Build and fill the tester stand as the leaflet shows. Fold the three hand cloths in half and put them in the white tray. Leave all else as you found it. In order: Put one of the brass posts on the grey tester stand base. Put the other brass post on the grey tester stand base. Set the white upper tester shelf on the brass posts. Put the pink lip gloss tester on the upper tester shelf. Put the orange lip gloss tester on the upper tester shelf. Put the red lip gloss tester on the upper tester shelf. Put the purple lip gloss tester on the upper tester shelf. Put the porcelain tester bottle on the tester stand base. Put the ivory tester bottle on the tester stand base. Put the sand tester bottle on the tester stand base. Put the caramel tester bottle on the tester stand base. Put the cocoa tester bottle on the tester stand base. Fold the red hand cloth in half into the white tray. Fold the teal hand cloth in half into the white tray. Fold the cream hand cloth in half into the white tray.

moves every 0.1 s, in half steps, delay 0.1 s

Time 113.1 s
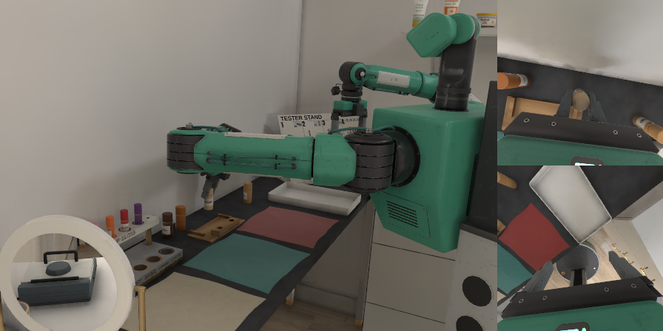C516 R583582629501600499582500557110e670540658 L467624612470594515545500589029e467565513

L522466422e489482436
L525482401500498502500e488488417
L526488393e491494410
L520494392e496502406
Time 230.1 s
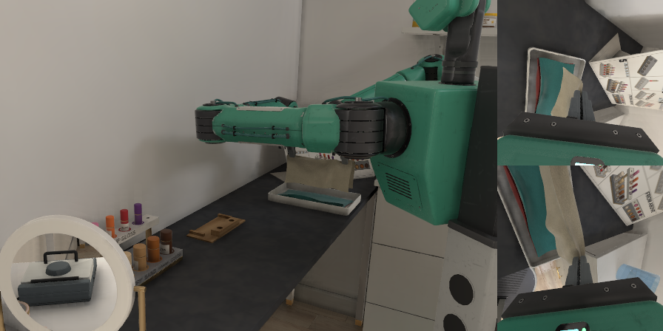C516 R587605647531581550532441574003e651524645 L541604668524581553532442575002e479560559

R505502521518508488500 L513502532520508491500
R505508519513506492500 L510506528515506494500
R506514517509504495500 L511514522511504496500
R506518511505502497500 L510518516507502497500
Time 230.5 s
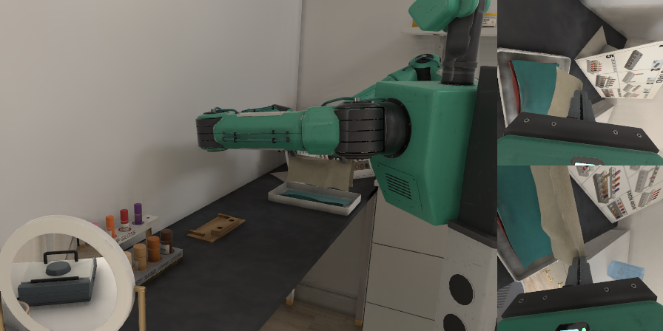C516 R588606651540572557531431565003e646525643 L543606675532572561532431565002e480565560

R507518507502502498500 L507520509
R505516505 L505514505
R504512503 L504510503
hold
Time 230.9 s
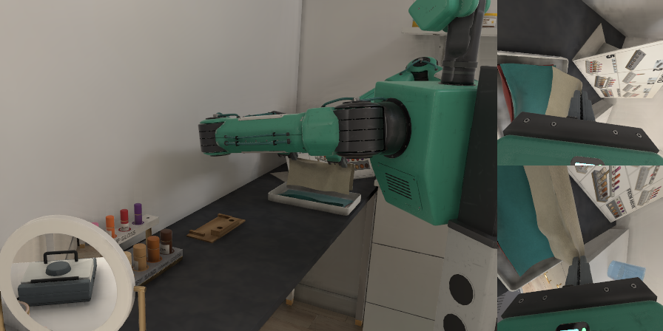C516 R589610653541570558531429564003e645528644 L544610677533571562532430564002e481567561

hold
R502498498
hold
hold
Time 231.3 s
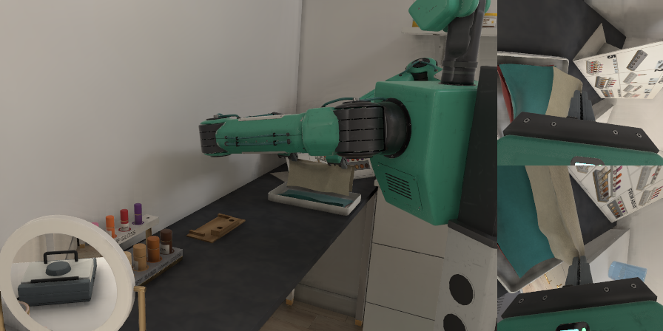C516 R589611653541570558531429564003e645528644 L544610677533571562531430564002e481567561

hold
R504498499 L504498499
R506498499 L506498499
hold
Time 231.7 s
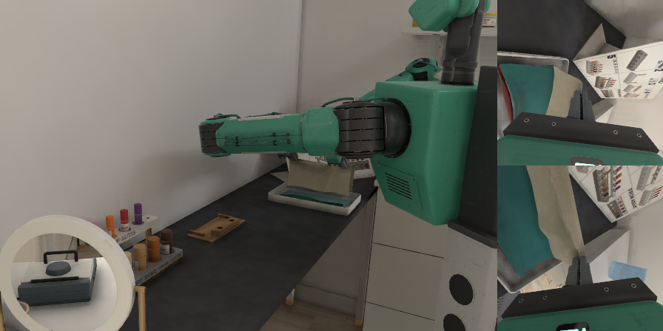C516 R589611653541570558531429564003e645528644 L544610677533571562531430564002e481567561

hold
hold
hold
hold
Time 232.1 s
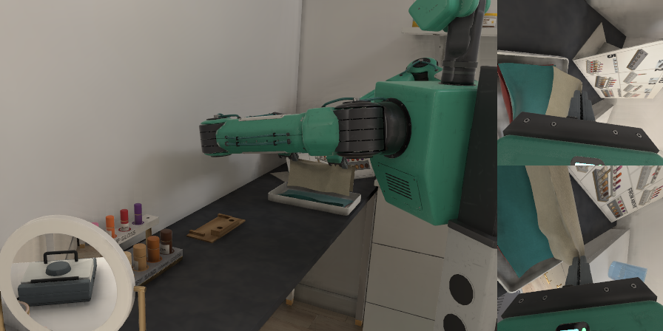C516 R589611653541570558531429564003e646528644 L544610677533571562531430564002e481567561

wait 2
R505504505 L505504505
R509510509502500500500 L509510509502498500500
R510514512 L510514512
R510514512 L508512511
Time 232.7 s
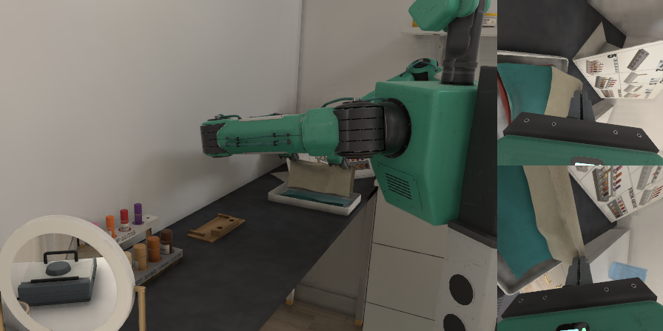C516 R590612655541570558531429563003e646529644 L545612679532571563531429563002e483569563

R507514509 L507512509
R505514505 L506514503
R501516494 L499516494
R496516485 L494516487
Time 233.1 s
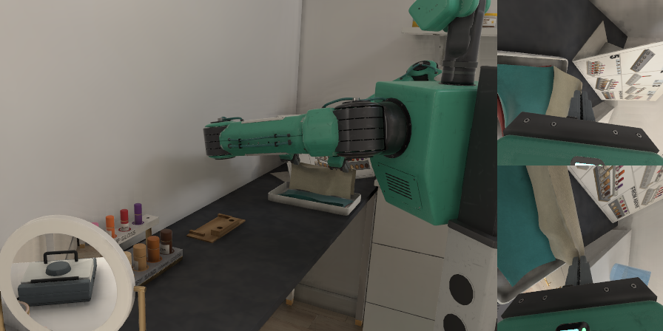C516 R591616657541570558531429563003e646531645 L546615680532571563531429563002e484571564

R491518478 L491516478
R490518474 L490516474
R488518472 L488518472e487504480
R488518472 L488518472
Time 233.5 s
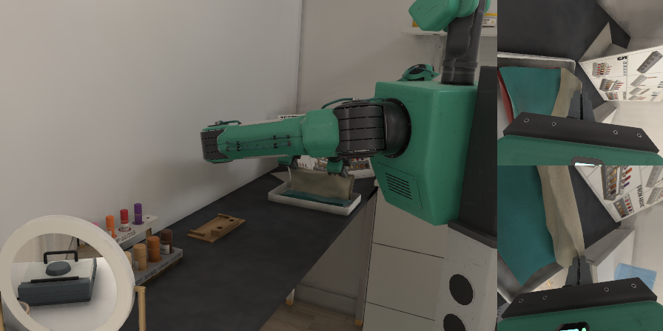C516 R589620652541570558531429563003e642534644 L544619676532571563531429563002e481572559

R488518472 L490516472
R488516472 L488518472
R488518472 L490518472
R490520472 L488518472
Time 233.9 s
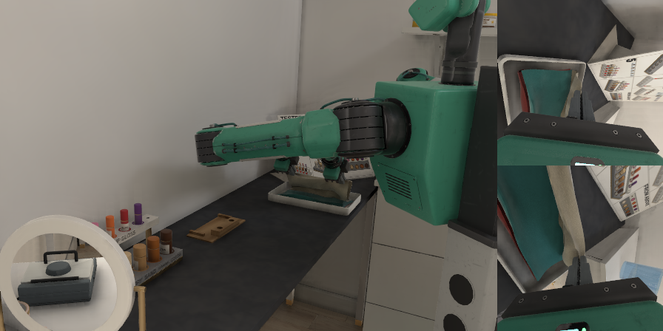C516 R585625646541570558531429563003e637538642 L540624669532571563531429563002e478574554

R490520474 L490518472
R490518474 L490518474
R490520472 L490518474
R490520474 L490518474
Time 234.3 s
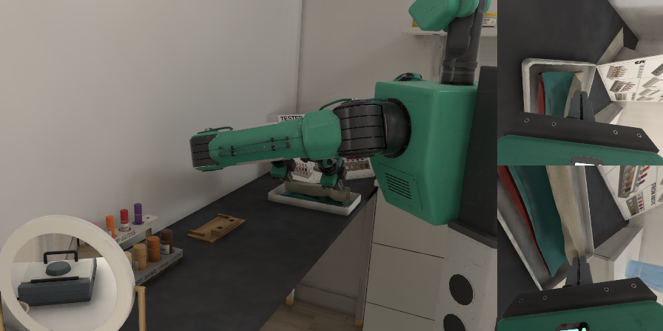C516 R583629641541570558531429563003e632542640 L538628665532570563531429563002e475576549

R490518474 L490518474
R490516474 L491516476
R493512481 L493512481
R496508485 L496508485
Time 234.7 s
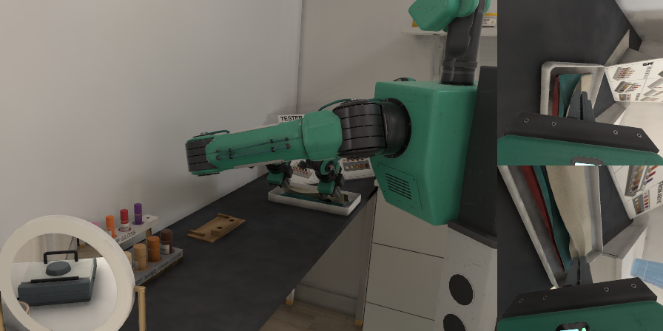C516 R580633636541570558531429563003e628545638 L535632659532571563531429563002e474577544

L499504492
hold
hold
R502500498
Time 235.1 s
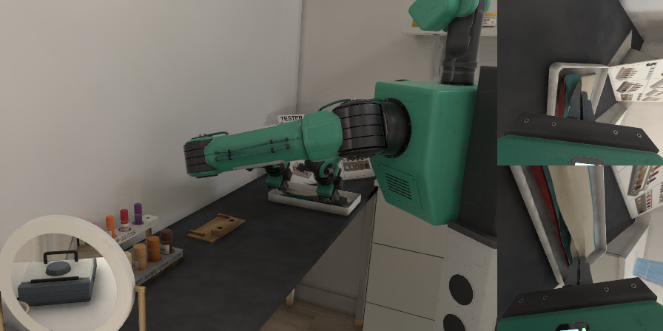C516 R580634635541570558531429563003e627546638 L535633658532571563531429563002e473577543

R502500498500500500517 L502498498500500500518
R502498498
R500496498 L500496498
hold
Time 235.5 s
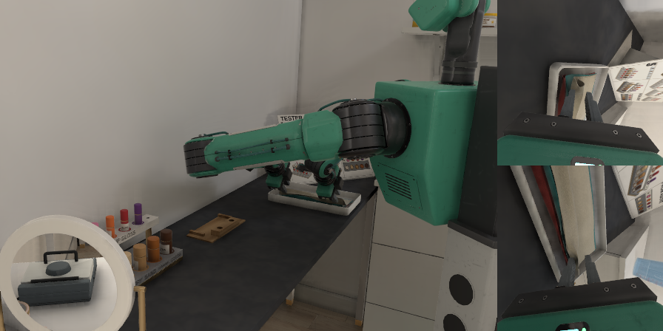C516 R579634634541570558531429563020e627546638 L535633658532571563531429563020e473577543

hold
R502498498
R501496496 L503496496
R497490492 L499490492e496490497
R496484487 L496484485e493486493
